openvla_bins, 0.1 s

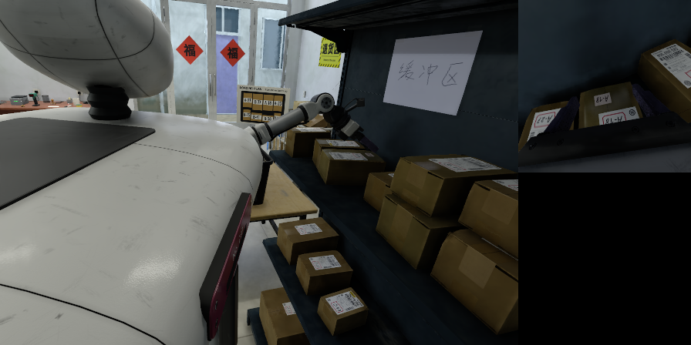R 382 -101 947, 78 57 26, 2 39 -92, 96. Base. Camera 901, 5 -92 -39

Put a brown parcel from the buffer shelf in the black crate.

142 132 131 128 128 128 222 128 128 128
